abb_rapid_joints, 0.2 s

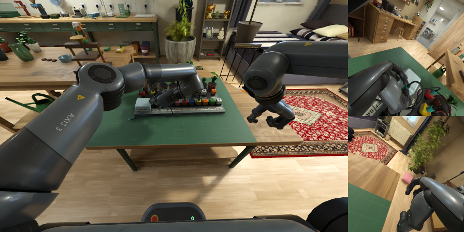R joints 135 94 -131 122 -90 106 -40, 391 -339 137, -1 0 -100, -20 -98 0, 28, tips 17 16 108, 27 77 109, 6 44 75, -13 40 67. L joints 99 15 -99 52 -108 115 35, 618 85 88, 67 56 -48, 72 -64 26, 1, tips 17 -33 108, 25 -55 109, 6 -45 63, -14 -43 56. Torso joints 459. Base. Head -1 47. Camera 130 -3 473, 68 -2 -74, -3 -100 0
T_ROB_R: MoveAbsJ [134.7,94.1,-131.0,121.5,-90.4,105.9,-39.9], vmax, fine, tool0;
T_ROB_R: g_MoveTo 27.6;
T_ROB_R: Set_thumb [17.4,16.3,107.9];
T_ROB_R: Set_index [26.7,76.8,108.7];
T_ROB_R: Set_middle [5.6,44.0,74.8];
T_ROB_R: Set_ring [-13.1,40.1,66.7];
T_ROB_L: MoveAbsJ [99.3,14.7,-99.3,51.5,-108.0,115.2,34.9], vmax, fine, tool0;
T_ROB_L: g_MoveTo 0.5;
T_ROB_L: Set_thumb [17.3,-33.1,107.6];
T_ROB_L: Set_index [24.7,-55.2,108.9];
T_ROB_L: Set_middle [5.6,-45.0,62.9];
T_ROB_L: Set_ring [-13.6,-42.9,55.9];
Set_torso [459.2];
Set_base [0.0,0.0,0.0];
Set_head [-1.5,47.4];

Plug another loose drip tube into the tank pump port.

T_ROB_R: MoveAbsJ [134.8,94.1,-130.9,121.5,-90.3,106.0,-40.0], vmax, fine, tool0;
T_ROB_R: g_MoveTo 27.9;
T_ROB_R: Set_thumb [17.5,16.3,108.2];
T_ROB_R: Set_index [26.4,76.8,108.4];
T_ROB_R: Set_middle [5.6,43.9,74.6];
T_ROB_R: Set_ring [-13.4,39.6,66.8];
T_ROB_L: MoveAbsJ [99.9,10.3,-103.5,44.6,-104.2,114.8,36.0], vmax, fine, tool0;
T_ROB_L: Set_thumb [19.4,-40.0,105.2];
T_ROB_L: Set_index [24.7,-47.3,103.9];
T_ROB_L: Set_middle [5.6,-45.0,62.8];
T_ROB_L: Set_ring [-13.5,-43.0,55.8];
Set_torso [457.9];
Set_base [-0.2,0.0,0.0];
